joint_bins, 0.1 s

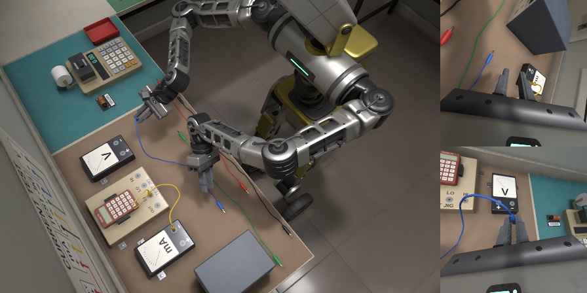R joints 57 55 -69 113 26 -79 44, 535 -277 160, 69 -23 -69, 10 -91 40, 11. L joints 88 -3 -112 75 67 -105 12, 487 58 132, 32 63 -71, 82 19 54, 21. Torso joints 467. Base. Camera 703 400 1182, -28 -37 -89, -81 59 1

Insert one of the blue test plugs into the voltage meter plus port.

124 125 131 122 125 139 137 0 126 124 127 119 134 127 114 48 128 128 128 128
